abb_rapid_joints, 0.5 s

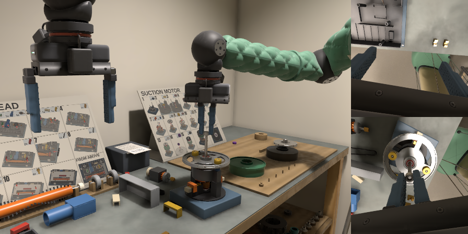R joints 54 28 -81 121 57 -97 139, 531 34 1026, 0 0 -100, -79 -62 0, 14. L joints 50 85 -72 138 71 -78 55, 456 407 1107, 0 0 -100, 0 -100 0, 110. Torso joints 930. Base. Camera -29 580 1204, 77 -61 -18, -62 -79 1
T_ROB_R: MoveAbsJ [53.7,28.2,-81.2,120.6,57.5,-97.3,139.5], vmax, fine, tool0;
T_ROB_R: g_MoveTo 13.8;
T_ROB_L: MoveAbsJ [49.9,85.3,-72.3,138.4,70.7,-77.8,54.7], vmax, fine, tool0;
T_ROB_L: g_MoveTo 110.0;
Set_torso [929.5];
Set_base [0.0,0.0,0.0];

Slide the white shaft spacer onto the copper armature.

T_ROB_R: MoveAbsJ [51.2,28.3,-83.7,117.5,53.7,-93.5,137.8], vmax, fine, tool0;
T_ROB_R: g_MoveTo 0.0;
T_ROB_L: MoveAbsJ [49.9,85.2,-72.3,138.3,70.6,-77.7,54.7], vmax, fine, tool0;
Set_torso [930.8];
Set_base [0.0,-0.1,0.0];
